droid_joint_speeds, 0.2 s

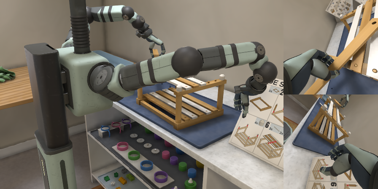R joints 141 59 30 65 65 -61 -144, 468 -452 174, -1 1 -100, 43 90 0, 42, tips 13 12 105, 18 66 105, 3 66 105, -11 67 102. L joints 138 44 60 104 51 -18 -53, 519 159 240, -4 -5 -100, -85 53 1, 25, tips 13 -20 104, 18 -58 105, 3 -58 105, -10 -57 102. Torso joints 678. Base. Camera -333 -1079 634, 48 79 -38, 85 -53 -2

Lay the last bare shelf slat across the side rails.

[0.01, 0.00, 0.00, 0.00, 0.01, 0.00, 0.00, 0.48, 0.000, 0.000, 0.000, 0.000, 0.000, 0.000, 0.000, 0.000, 0.000, 0.000, 0.000, 0.000, -0.19, -0.76, 0.29, -0.12, 0.20, 0.46, 1.14, 0.87, 0.000, 0.000, 0.000, 0.000, 0.000, 0.000, 0.000, 0.000, 0.000, 0.000, 0.000, 0.000, -0.001, 0.000, 0.000, 0.00]
